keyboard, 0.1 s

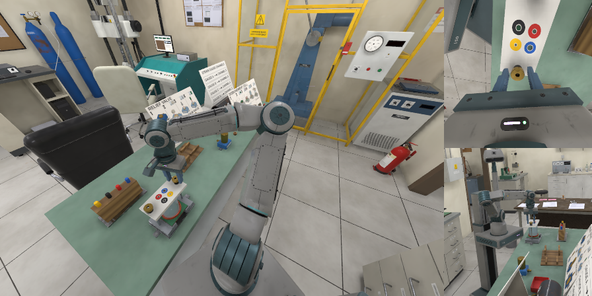R -189 486 362, 1 100 0, -97 0 22, 40. Base. Camera 1527, 0 66 75, 100 0 0

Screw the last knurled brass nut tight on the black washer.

> q8
